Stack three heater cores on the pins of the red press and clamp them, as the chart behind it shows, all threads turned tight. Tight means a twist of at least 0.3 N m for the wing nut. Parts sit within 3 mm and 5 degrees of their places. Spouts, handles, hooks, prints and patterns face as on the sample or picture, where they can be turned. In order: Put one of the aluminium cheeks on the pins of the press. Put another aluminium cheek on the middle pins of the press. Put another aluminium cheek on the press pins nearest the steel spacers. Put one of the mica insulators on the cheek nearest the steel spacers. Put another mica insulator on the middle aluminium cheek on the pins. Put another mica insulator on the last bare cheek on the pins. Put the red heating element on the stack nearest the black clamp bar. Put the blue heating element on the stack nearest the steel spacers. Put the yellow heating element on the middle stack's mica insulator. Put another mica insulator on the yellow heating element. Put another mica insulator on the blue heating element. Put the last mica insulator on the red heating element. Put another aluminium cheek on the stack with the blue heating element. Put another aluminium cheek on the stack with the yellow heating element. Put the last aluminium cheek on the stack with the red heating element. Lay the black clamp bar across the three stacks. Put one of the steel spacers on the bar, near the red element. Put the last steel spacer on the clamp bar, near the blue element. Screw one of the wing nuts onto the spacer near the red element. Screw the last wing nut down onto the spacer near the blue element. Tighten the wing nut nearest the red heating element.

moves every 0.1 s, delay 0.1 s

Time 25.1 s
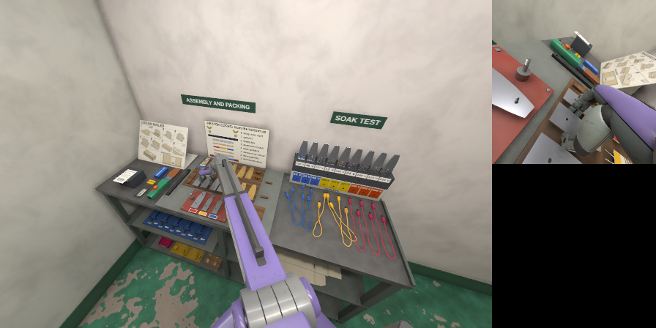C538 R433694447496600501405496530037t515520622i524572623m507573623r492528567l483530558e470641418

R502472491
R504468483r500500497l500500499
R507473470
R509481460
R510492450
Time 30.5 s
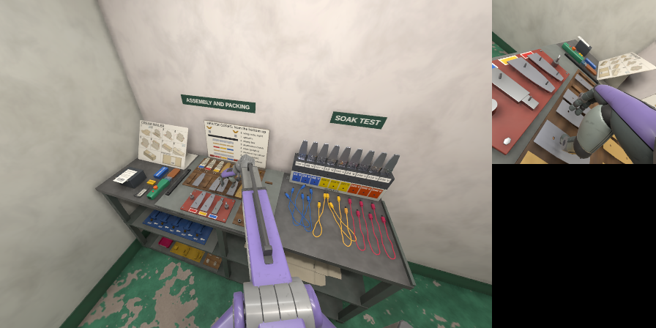C538 R473686438496600502405496530046t514517622i524577623m507578623r492531578l482532570e505635409

R518504520
R510506511
R504507504
R500506499
R500505499
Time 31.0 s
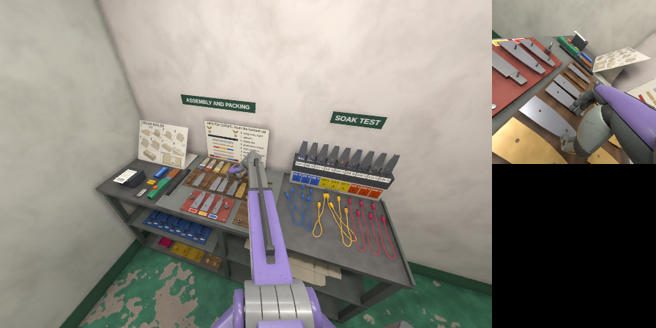C538 R479689445496600501405496530046t514517622i524577623m507578623r492531578l482532570e509637414

R500503499
hold
hold
hold
hold
R501504501
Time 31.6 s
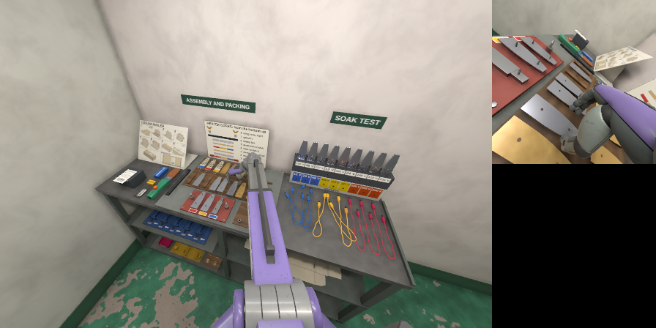C538 R479690445496600502405496530046t514517622i524577623m507578623r492531578l482532570e509638414

R501509501
R501512501
R500510498
R498506494
R497502490
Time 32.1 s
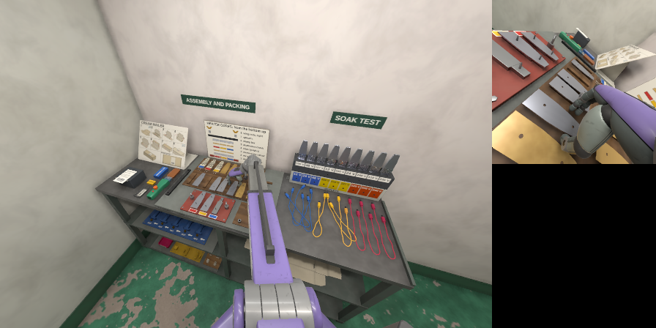C538 R479695445496600502405496530046t514517622i524577623m507578623r492531578l482532570e509642414

R496500488
R495499487
R495499487t501501500
R495499487
R496499488
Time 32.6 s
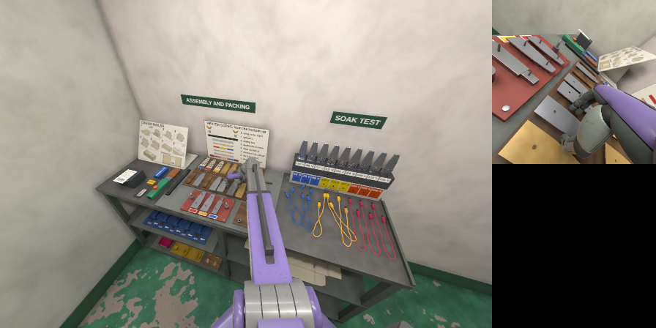C538 R477695439496600502405496530046t515517622i524577623m507578623r492531578l482532570e508642409

R495500488
R496500488
R496500488
R498500492
hold
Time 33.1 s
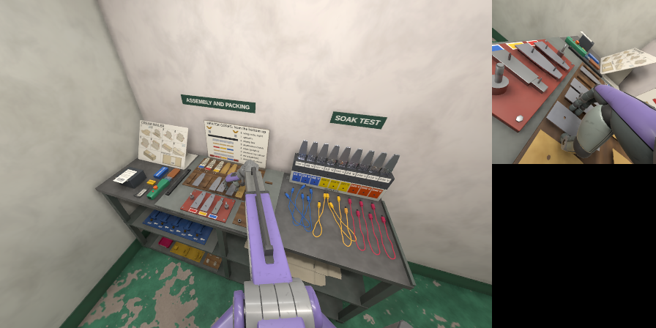C538 R475695434496600502405496530045t515518622i524577623m507578623r492531578l482532570e506642404

Rt500499500
Rt500503500i500497500m500496500
Rt500504500i500495500m500495500
Rm500495500
Rt500504500i500496500m500495500
Rt500502500i499500500m499499500
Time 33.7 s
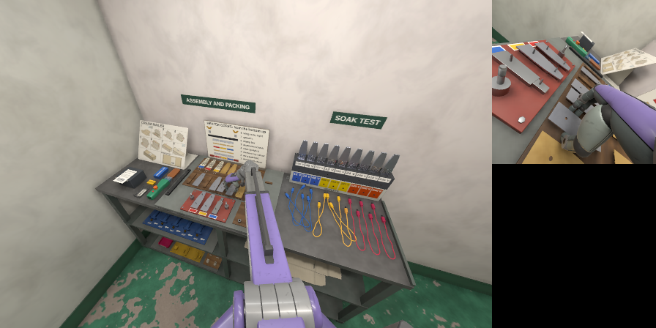C538 R475695434496600502405496530039t515519622i524574623m507573623r492531578l482532570e506642403

Rt500507499i499498500m499497499r500500497l501500498
Rt501510498i499497500m500496498r500499496l502499496
Rt501509498r500499496
Rt500510498i500495499m500494498r500499496l502499496
Rm500494499r500499496l501499496
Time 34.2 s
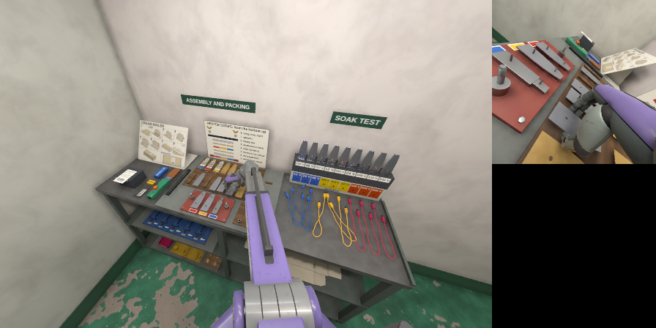C538 R475695434496600502405496530038t515521622i523573623m507573623r492530575l483531566e506642403

Rr500499496l501499496
Rr500499496l501499496
Rr500499496l501500497
Rr500499496
Rr500499496l500500498
hold
R499501500r500500496l500501499
hold
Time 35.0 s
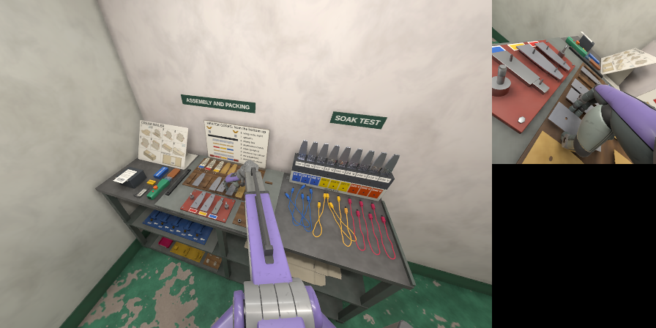C538 R475695434496600502405496530038t515520622i524573623m507573623r492528567l483530558e506642403

hold
hold
R500497499r499500497l500500499
R500492499
R500485499
R499479498
